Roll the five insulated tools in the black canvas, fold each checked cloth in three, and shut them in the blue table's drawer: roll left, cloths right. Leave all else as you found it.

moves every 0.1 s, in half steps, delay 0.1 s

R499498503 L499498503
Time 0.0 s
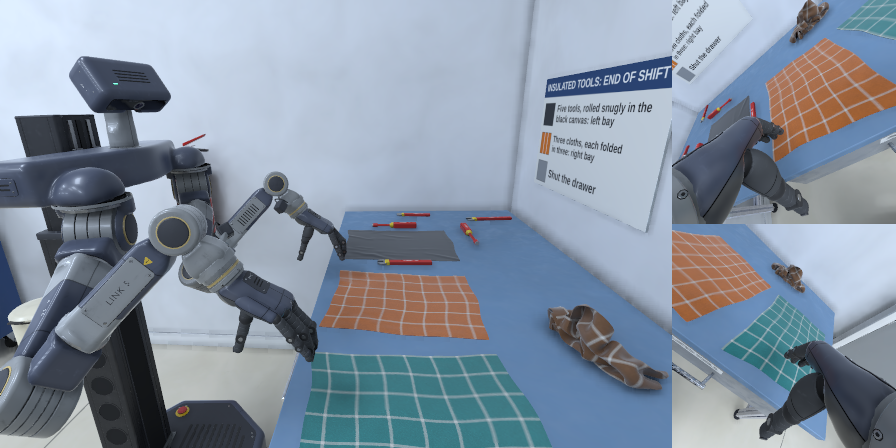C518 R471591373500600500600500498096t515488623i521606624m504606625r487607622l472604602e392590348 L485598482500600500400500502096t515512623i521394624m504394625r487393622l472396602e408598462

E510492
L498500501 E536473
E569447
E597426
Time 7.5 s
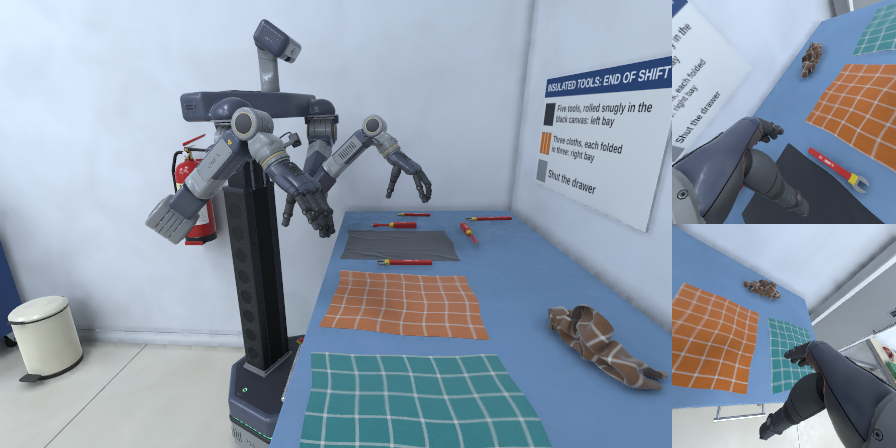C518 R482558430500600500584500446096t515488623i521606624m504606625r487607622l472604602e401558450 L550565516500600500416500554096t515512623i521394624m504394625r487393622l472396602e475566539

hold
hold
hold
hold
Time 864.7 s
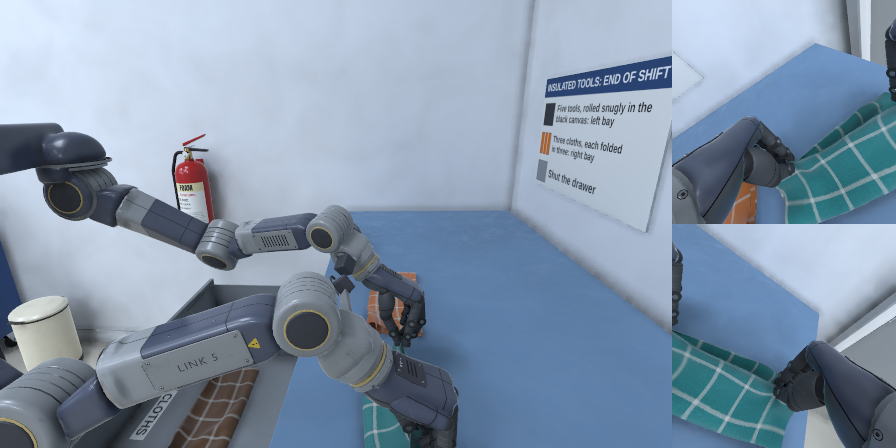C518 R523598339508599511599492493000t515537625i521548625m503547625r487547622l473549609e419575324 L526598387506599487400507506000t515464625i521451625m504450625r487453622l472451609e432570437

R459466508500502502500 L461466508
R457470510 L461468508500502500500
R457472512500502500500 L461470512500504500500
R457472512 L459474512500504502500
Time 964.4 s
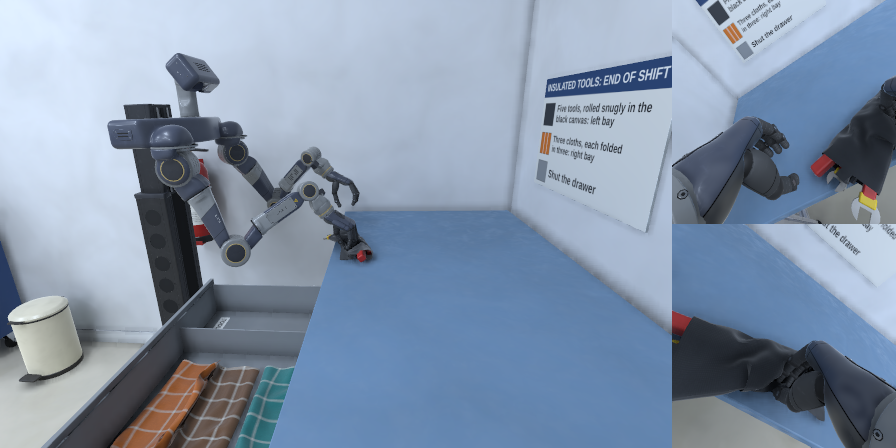C518 R503614544503600508599498490004t515537625i521555625m504556625r487553622l473555610e415603514 L506589598512598485401514510040t515481624i521426625m504426625r487425622l473423609e428595645

Rt500507500i500495500m500496501r500495500
Rt500508499i500493499m500495500l500498500
Rt500504498m500494499
Rt500508497m500498498
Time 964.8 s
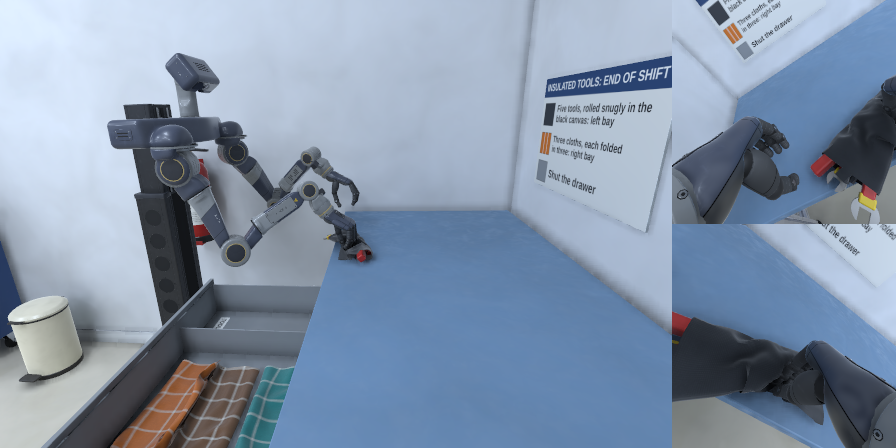C518 R503613544503600508599498490000t515538626i521553626m504553626r487547622l473549609e415603514 L506589598512598485401514510040t515481624i521426625m504426625r487425622l473423609e428595645

Rt501517495i499492497m501496498
R496504500t502525491i498489495m501495497
Rt502527490i498487495m501494497
hold
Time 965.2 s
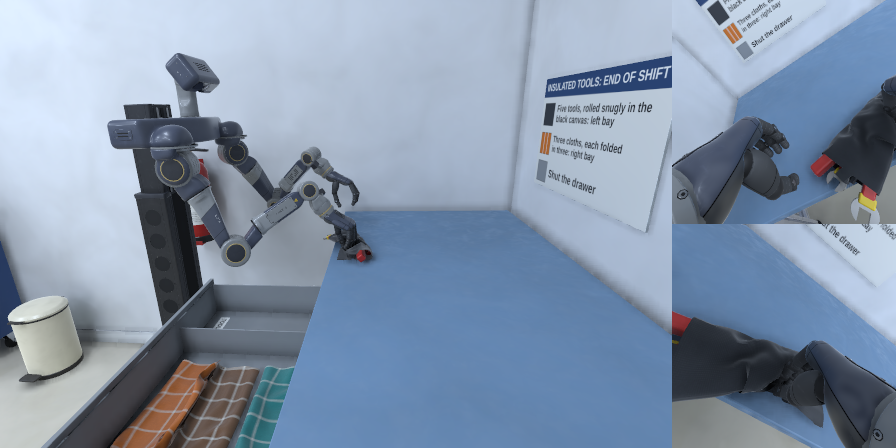C518 R503613544503600508599498490000t515539626i521552626m504552626r487547622l473549609e415603514 L506589598512598485401514510040t515481624i521426625m504426625r487425622l473423609e428595645

Ri499485494
Rm500494497
hold
hold
R498504498502500500500 L496500498498496500500
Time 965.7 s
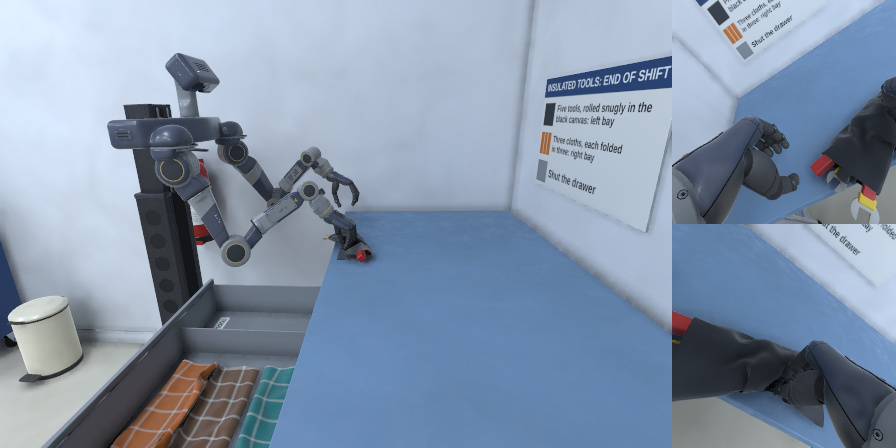C518 R503613544503600508599498490000t515539626i520553626m504552625r487547622l473549609e415603514 L506589598512598485401514510040t515481624i521426625m504426625r487425622l473423609e428595645

L492500497498492500500t500501500i500499500m500499500l500499500
R498502498504498500500 L485502495498490502500e496502500
L481504496496486502500t500502500i500499500m500498500r500499500
R498502498504498500500 L477508494494480505500i500499500m500499500
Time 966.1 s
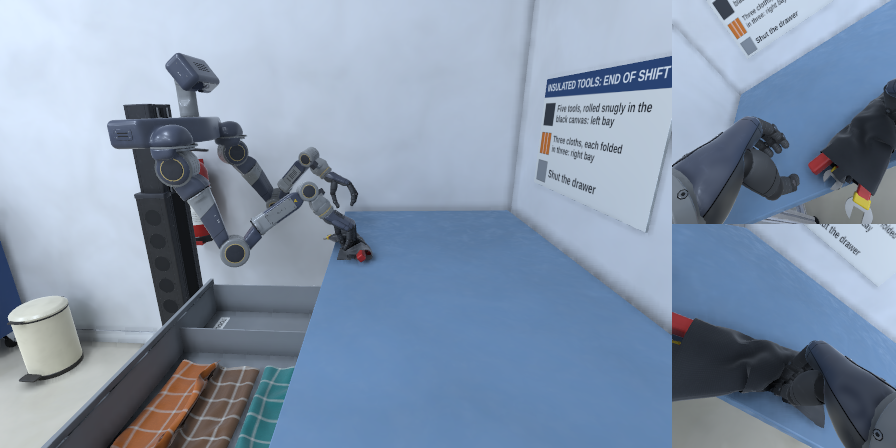C518 R503613544503599510600498491000t515539626i520553626m504552625r487547622l473549609e414603513 L504590598512598484401513503042t515481624i521425626m504425625r487425622l473422609e428595645

R498502498506496499500 L473512489494478505500t500502500i500498500m500499500r500498500l500499500
R500502496508496501500 L471514489496478504500m500499500
R500502496508498501500 L471516489496478504500m500498500r500498500l499498500
R498502498508498499500 L471518487494476505500t500501500m500499500
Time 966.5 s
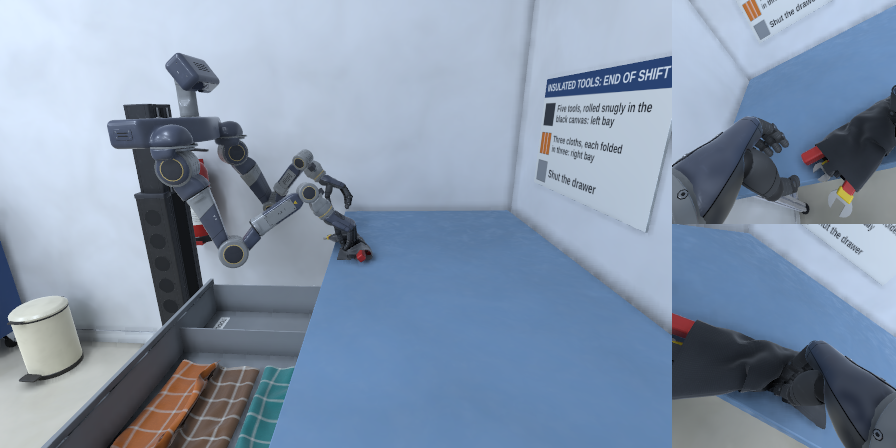C518 R503613544503599515600498493000t515539626i520553626m504552625r487547622l473549609e413604513 L498593596512598482401509486045t515483624i521423626m504423625r487423622l473421609e425598642

R498500498508496499500 L469520487494476505500t500501500i500499500m500499500
R498500498508496499500 L468524485494478505500t500501500l500499500
R498502498508498499500 L468530483494478505500t500501500i500499500m500499500r500499500
R498500498508498499500 L468534481494478505500t500501500i500499500
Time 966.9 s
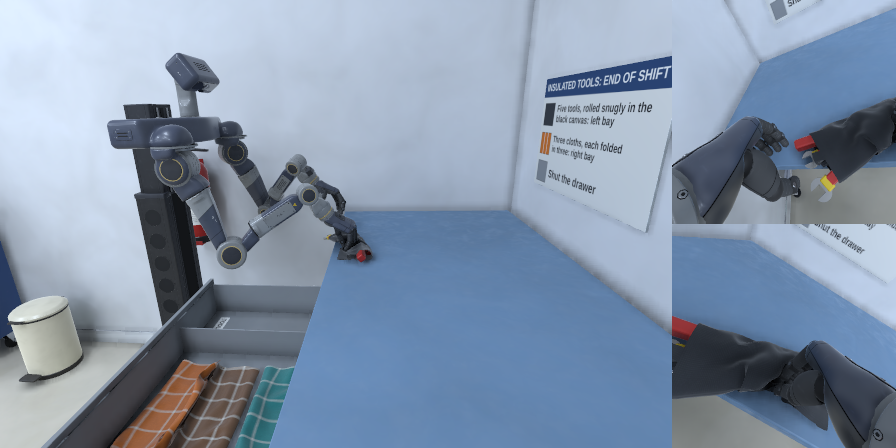C518 R503613544503598521600498495000t515539626i520553626m504552625r487547622l473549609e412604512 L491598593512597480405505469047t515484624i521422625m504422626r487422622l472419610e420602637

R498500498508498499500 L468536479496478504500t500501500i500499500m500499500r500499500l500499500
R498500498506498499500 L472534481496480502500t500501500e474514484
R498500500506498499500 L476530482496484502500
R500502500504498500500 L483524490496488502500
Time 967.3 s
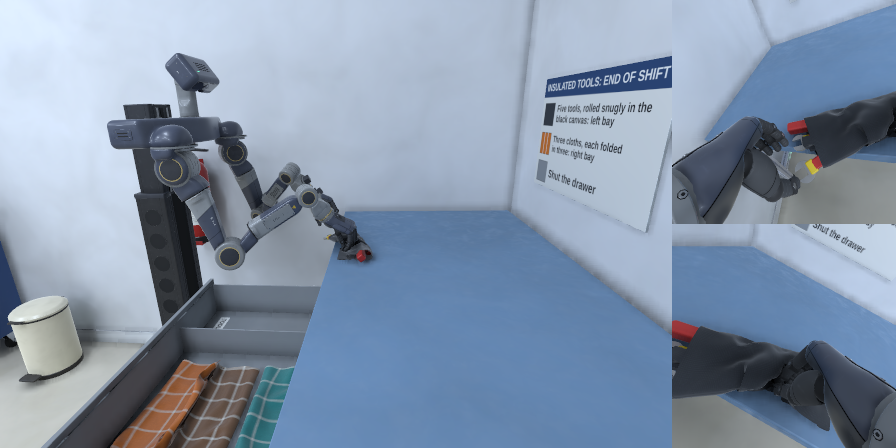C518 R503613544503597526600498496000t515539626i520553626m504552625r487547622l473549609e411605512 L485605589513597478411502454049t515485624i521421625m504421626r487421622l472418610e414606632

L487516491498492502500
R498502500502498502500 L491508495
hold
hold
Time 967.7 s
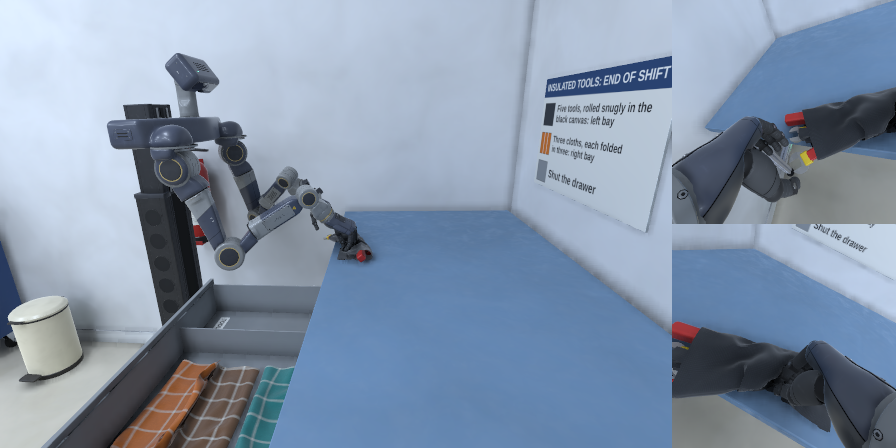C518 R503613544502596527600498497000t515539626i520553626m504552625r487546621l473549609e411605512 L483609587513597478414500449049t515485624i521421625m504421626r487421622l472418610e411608630

hold
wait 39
L500502500
L500506498
L500512498500498500500
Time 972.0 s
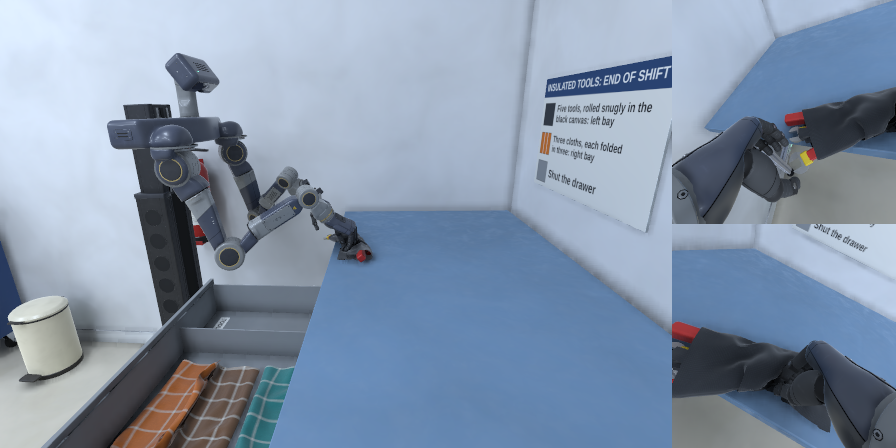C518 R503613544502596527600498497000t515539626i520553626m504552625r487546621l473549609e412605511 L483609587513597478414500450049t515485624i521421625m504421626r487421622l472418610e410608630

L500514496m500501500l500501500
L499518494
L499522494500498500500t500498500i500501500r500501500
L501522494500496500500t500499500
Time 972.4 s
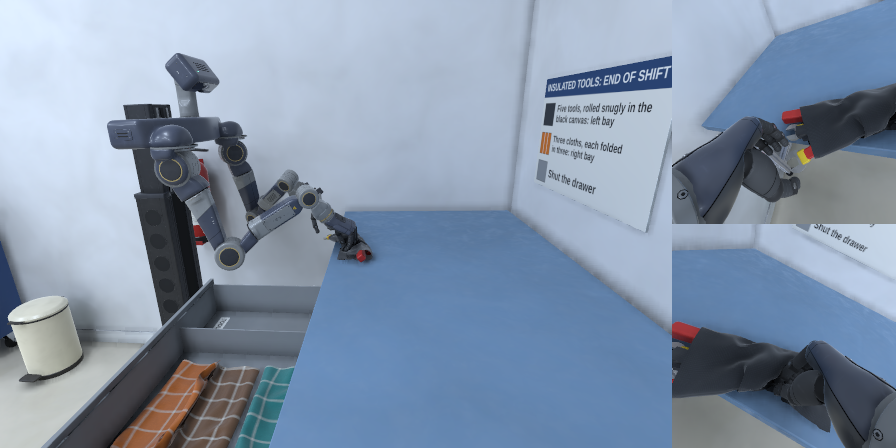C518 R503613544502596527600498497000t515539626i520553626m504552625r487546621l473549609e412605511 L483612586513597478414500449049t515485624i521421625m504422626r487421622l472419609e408608629

L501522494m500501500l500501500
L499520494500498498500
L499516494
L500512496
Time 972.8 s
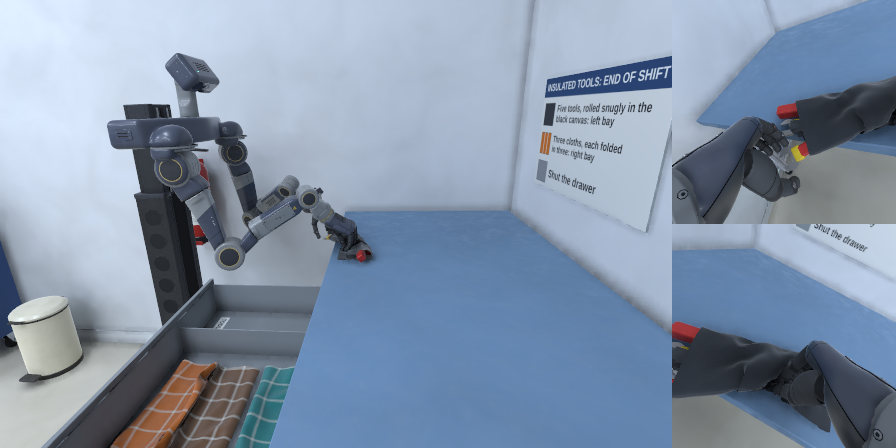C518 R503613544502596527600498497000t515539626i520553626m504552625r487546621l473549609e412605511 L484617585514597478415500447047t515484624i521422625m504423626r487422622l472420609e405609627

L500508498
hold
L498500500
hold
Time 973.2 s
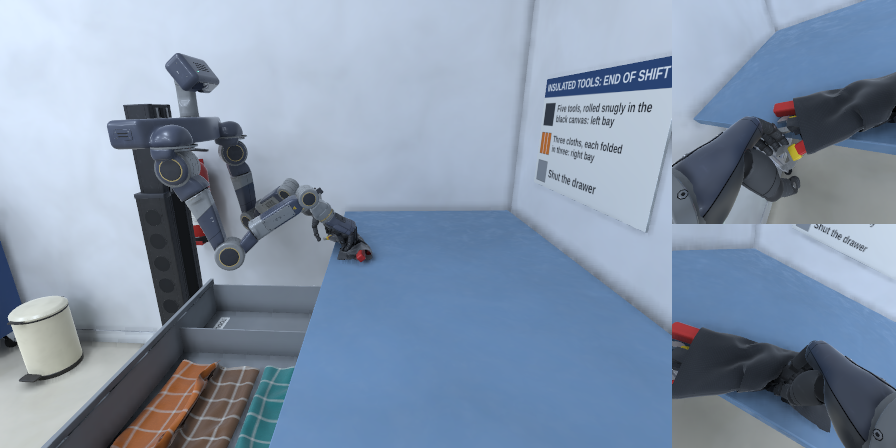C518 R503613544502596527600498497000t515539626i520553626m504552625r487546621l473549609e412605511 L484619584514597478415500447047t515484624i521422625m504423626r487422622l472420609e403610627

hold
Lt500498500i500502500m500502500r500502500
Lt500495500i500505500m500505500r500505500l500504500
Li500505500m500505500r500505500
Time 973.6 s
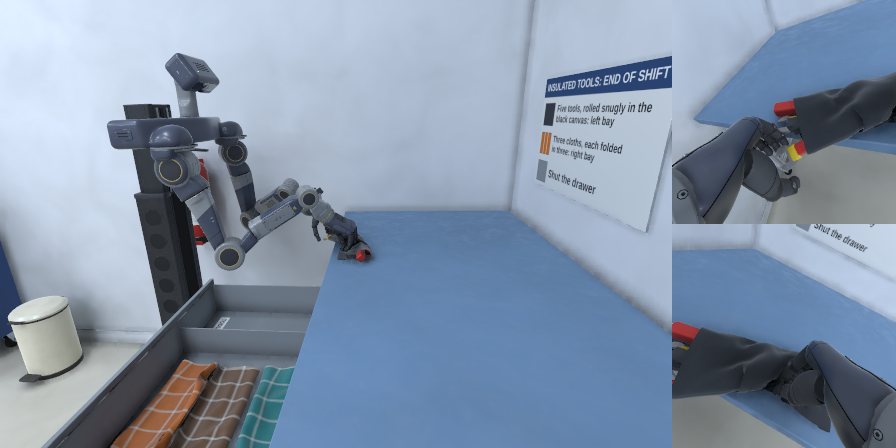C518 R503613544502596527600498497000t515539626i520553626m504552625r487546621l473549609e412605511 L484619584514597478415500447046t515484624i521422626m504423625r487422622l472420609e403610627

Lt500496500i500505500m500505500r500505500l500504500
Lt500496500i500506500m500505500r500505500l500504500
Lt500496500i500506500m500506500r500505500l500504500
Lt500496500i500506500m500506500r500506500l500504500
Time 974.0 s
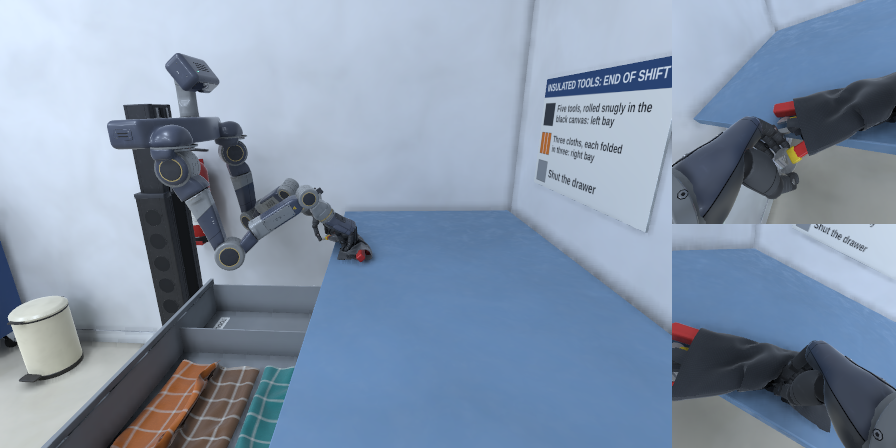C518 R503613544502596527600498497000t515539626i520553626m504552625r487546621l473549609e412605511 L484619584514597478415500447034t515478624i521429626m504430626r487429622l473425609e403610627

Lt500501500i500501500m500506500r500506500l500504500
Lt500501500m500506500r500506500l500505500
Lm500506500r500506500l500505500
Lt500495499i500503499m500501499l500508500
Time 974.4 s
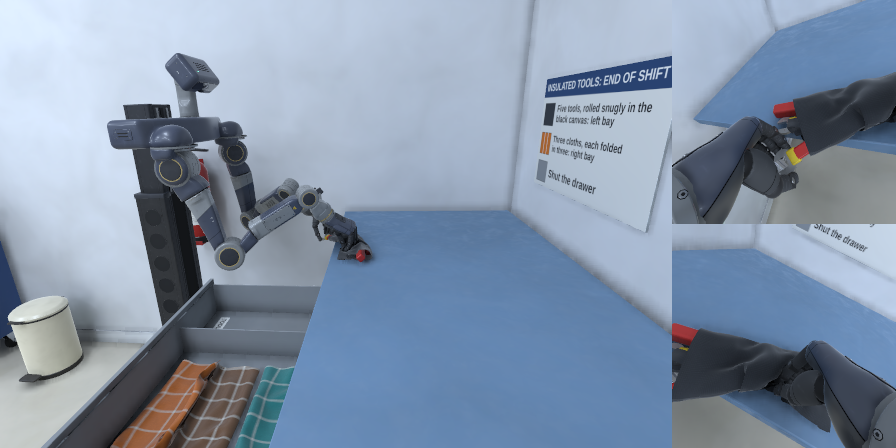C518 R503613544502596527600498497000t515539626i520553626m504552625r487546621l473549609e412605511 L484619584514597478415500447029t515479625i521432626m504437626r487436622l473431609e403610627

Lt501488497i500507498m500501498
Lt502481496i499510498m500503498
Lt502482495i499511497m500504498
Lt501491498i500506499m500503499r500501500l500501500
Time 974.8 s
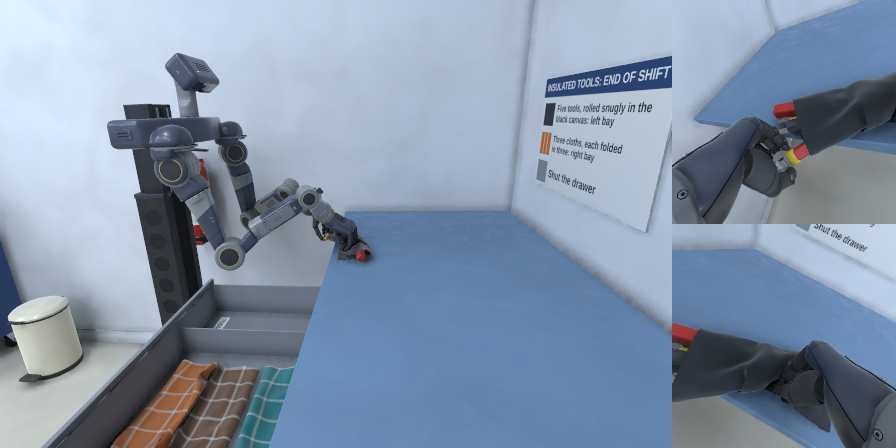C518 R503613544502596527600498497000t515539626i520553626m504552625r487546621l473549609e412605511 L484619584514597478415500447015t515468623i521438624m504440624r487440622l473439609e403610627

Lt500499500m500502500r500503500l500503500
Lt501498500i500504499m500503500
Lt501496499m500502500
Lt501496500i500503500m500502500r500503500l500502500
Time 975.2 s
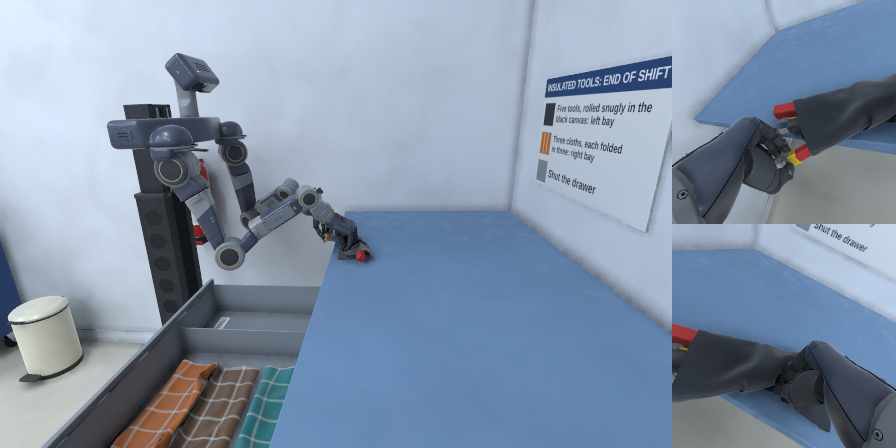C518 R503613544502596527600498497000t515539626i520553626m504552625r487546621l473549609e412605511 L484619584514597478415500447008t515465622i521441624m504443624r487443622l473441609e403610627

Lt501494499i500504500m500502500
Li500504499
L498498500t501492498i500506498m500504499r500502500l500503500
L498494500502498502500t502492498m500504499r500502500
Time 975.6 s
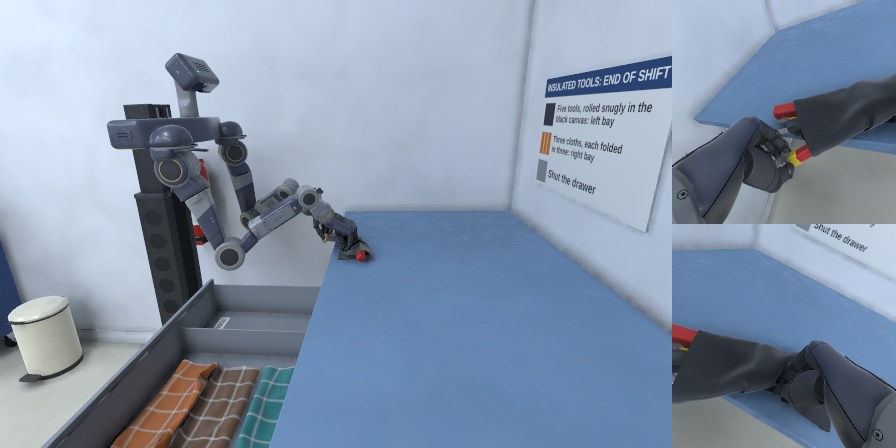C518 R503613544502596527600498497000t515539626i520553626m504552625r487546621l473549609e412605511 L484619584514597478415500447006t515464623i521442624m504444625r487446622l473443609e403610627

R498502500502500500500 L498490500504498504500i499506499m500504499
L498486502504500504500t502491498r500502500l500502500
R498502500504500500500 L496484502506500503500i499506498m500504499
R498500500506500499500 L498480502509500505500t503490497i500507498m501504499r500502500l500502500
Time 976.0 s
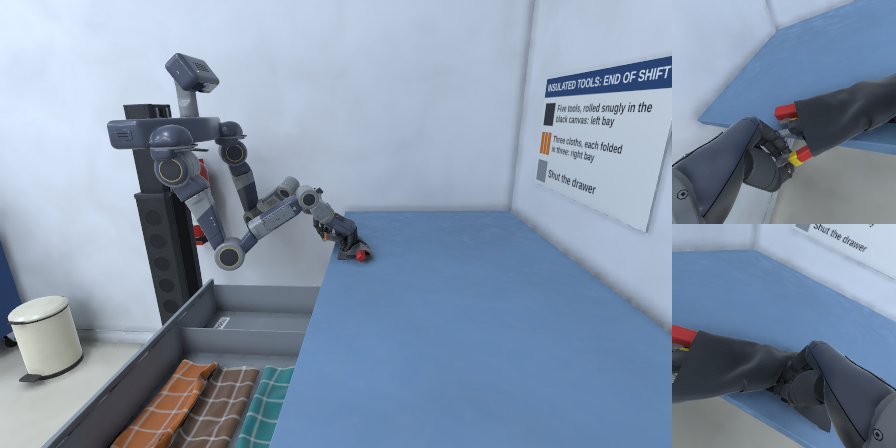C518 R503613544503596528600498497000t515539626i520553626m504552625r487546621l473549609e411605511 L484617585512597480416500446004t514464623i521444625m504446625r487448622l473446610e407609628

R498500498506500499500 L500478500509502505500t503489497m501505499r500502500
R500500496506498497500 L502476498509502505500
R500500496506498497500 L506478497509502505500t502488496i499508497r500502500l500502500
R501500494506498497500 L508484497506504503500
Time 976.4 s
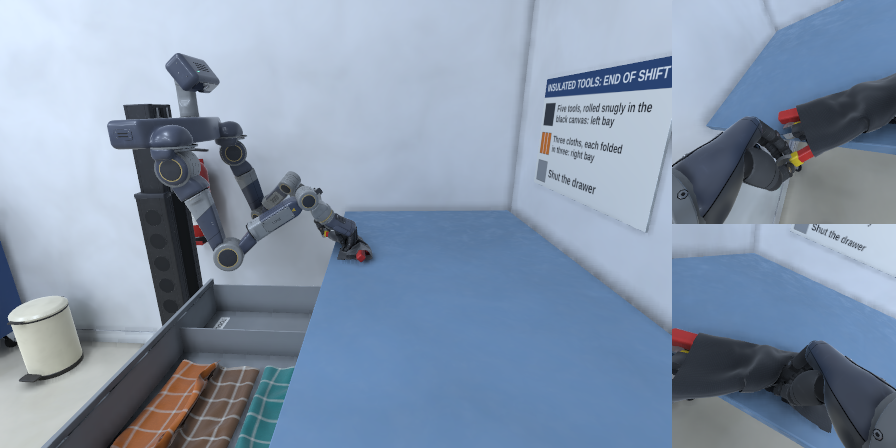C518 R504613544503595532600497498000t515539626i520553626m504552625r488545621l473549609e410605511 L484613585509599487415500447004t515464624i521444625m504447625r487450622l473448610e416606629

R503500492504496498500 L512490497502504502500e525488508
R505500491 L516496496500504500500
R507500493502498498500 L518500496500506500500
R507500493502498496500 L520500496498506498500
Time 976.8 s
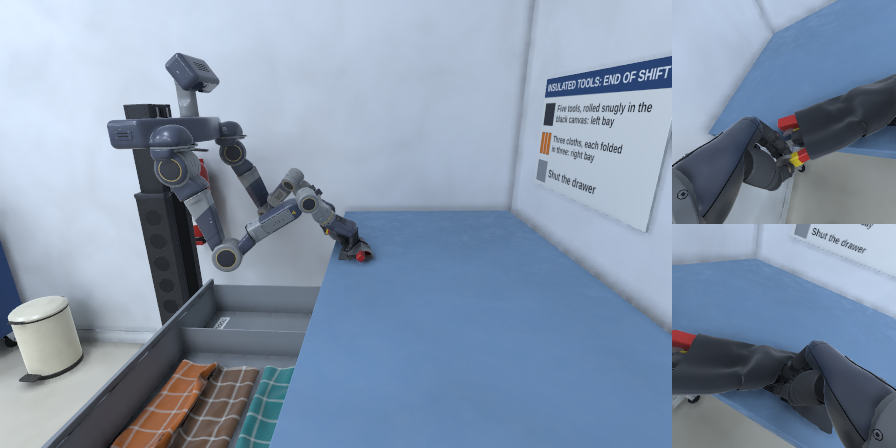C518 R504613543504594534600496500000t515539626i520553626m504552625r488545621l473549609e410605511 L487611584506599489414500450003t515464624i520444625m504447625r487451622l473449610e422603630

R509500491 L521498494498504498500t503485495i500509497m500505498
R509500491502498498500 L521498494498504498500t503486496i500508498
R509500493502496498500 L521500494498506498500t504484494i500509497m500506497
R509500493 L520498496498506498500t503487496i500508498m500505498
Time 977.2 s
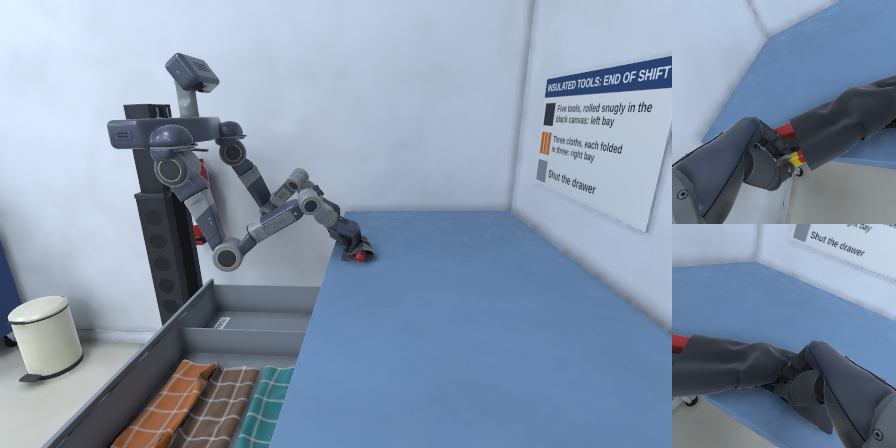C518 R507613541505593535600494501000t515540626i520553626m504552625r488545621l473549609e411605510 L491611583507599488412500453003t514464624i521444625m504447625r487451622l473450610e424602630

R510500495502498498500 L520498496500506500500t502487496i499509497m500506498r501502499l500501500
R510500495502498496500 L520500496500506500500t502485495
R510500495 L520502496t502486496
R510500497500498498500 L520502496498504498500
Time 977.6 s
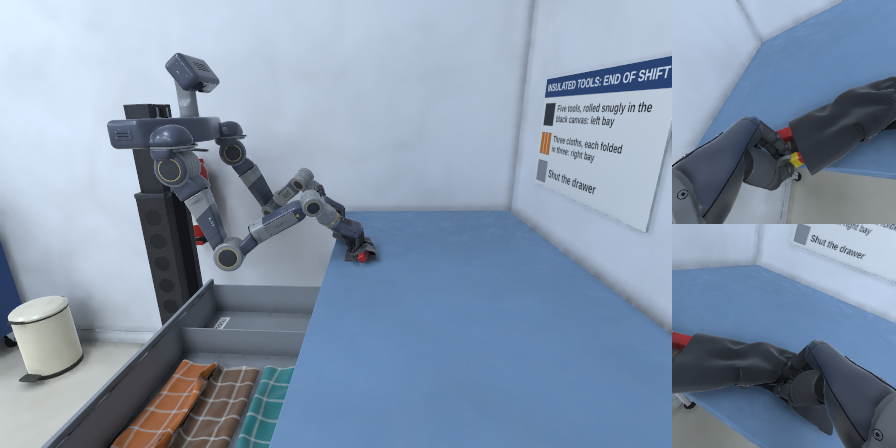C518 R509613540506593536600492503000t515540626i520553626m504552625r488545621l473549609e412604509 L496611582506599487409500458003t514464624i521445626m504448626r488452622l473450610e427601631

R512500495500496498500 L521504494498506498500t503483494i500510496m501506497l500501500
R514500497t502519493i500488495m500496498 L522506496500506500500t503481493i500511496m501507497
R514500497500498498500t502521492i500487495m500495498 L520506496500504500500t503479492i499512495
R510500499500498496500t502523491i500486495 L516508496498504498500
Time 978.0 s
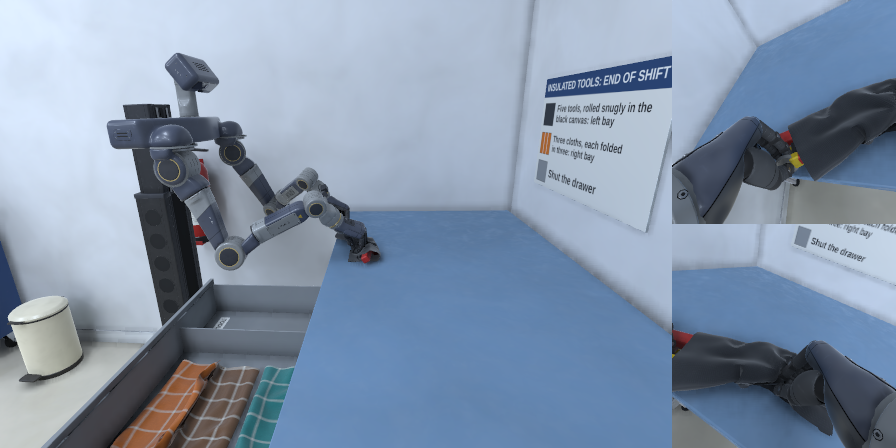C518 R512612538507593536599491505000t515540626i520553626m504552625r488545621l473549609e414603509 L501611582506599486408500461003t514464624i522445626m504448626r488452622l473451610e429599631

R506500499t503525490i499485494m501494497 L512508497
R504500502 L508508497500502500500
hold
hold
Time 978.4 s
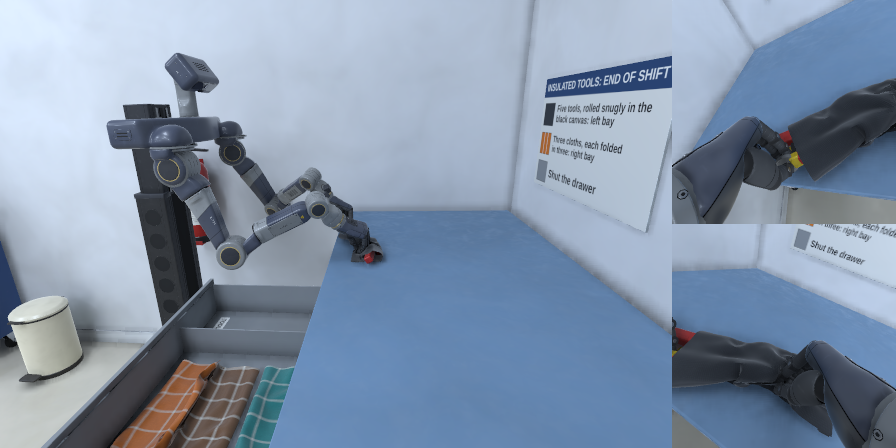C518 R514612538508593536599490505000t514540625i520553626m504552625r488545621l473549609e415603509 L504611581506599485407500463003t514464624i521445626m504448626r488452622l473451610e430599631

L500508498
hold
hold
hold
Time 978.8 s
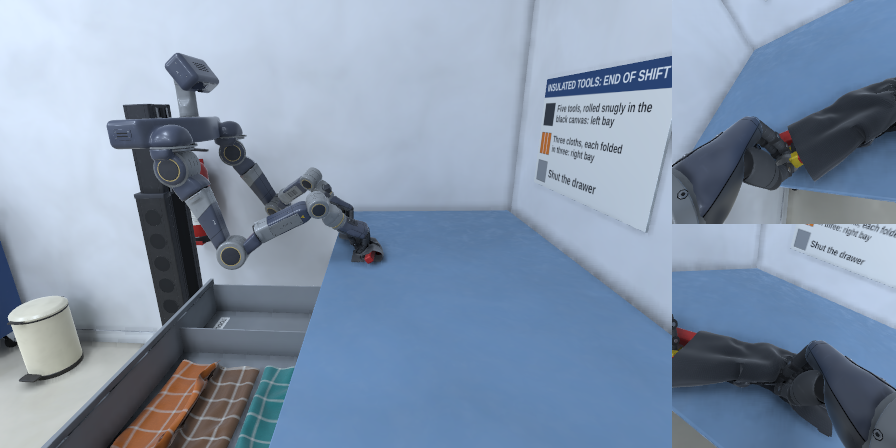C518 R514612538508593536599489505000t514540625i520553626m505552625r488546621l473549609e415603509 L504611581506599485407500463003t514464624i521445626m504448626r488452622l473451610e430599631

hold
hold
hold
hold
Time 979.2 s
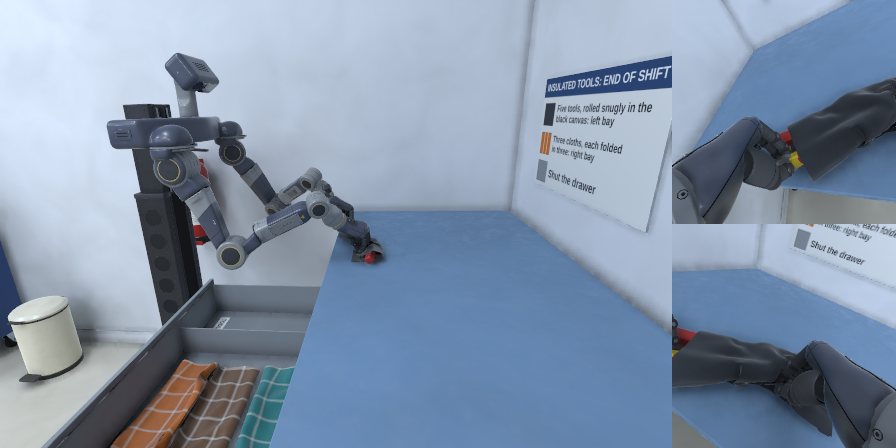C518 R514612538508593536599489505000t514540625i520553626m505552625r488546621l473549609e415603509 L504611581506599485407500463003t514464624i521445626m504448626r488452622l473451610e430599631

hold
hold
hold
hold
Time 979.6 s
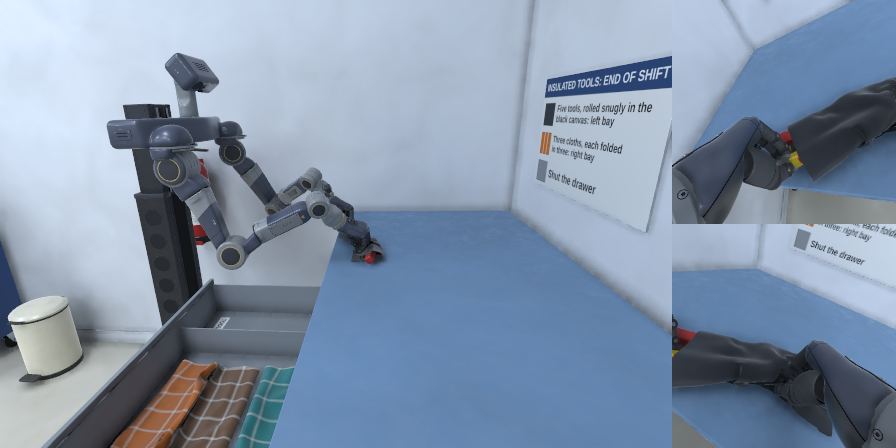C518 R514612538508593536599489505000t514540625i520553626m505552625r488546621l473549609e415603509 L504611581506599485407500463003t514464624i521445626m504448626r488452622l473451610e430599631

hold
hold
hold
hold
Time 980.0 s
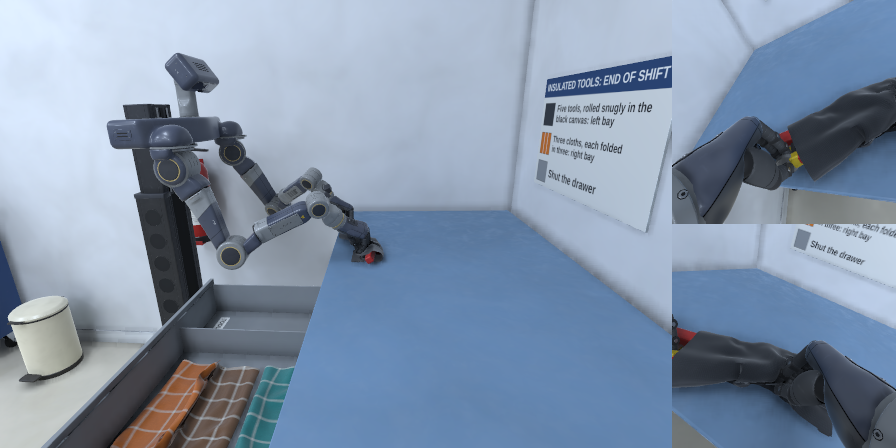C518 R514612538508593536599489505000t514540625i520553626m505552625r488546621l473549609e415603509 L504611581506599485407500463003t514464624i521445626m504448626r488452622l473451610e430599631

hold
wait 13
R502500502 L502508498500502500500
R504500500 L506506497
R506500499500502500500 L514504499500504500500e511492507
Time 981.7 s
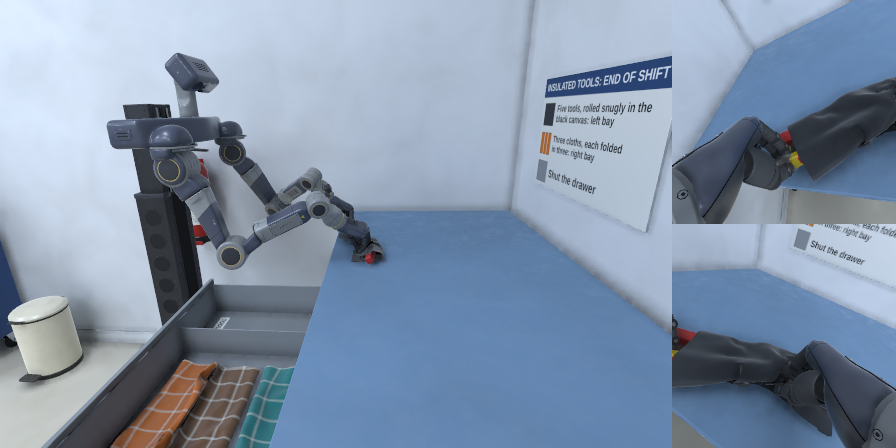C518 R514612538508593536599489505000t514540625i520553626m505552625r488546621l473549609e415603509 L504611581506599485407501464003t514464624i520445626m504448626r488452622l473451610e430599631

R510500499 L520502500500506500500
R514500499498502500500 L524500502500508500500
R514498497498504498500 L526498499500510500500
R514498495498506498500t502522492i500486495m500494498 L528498499500510500500
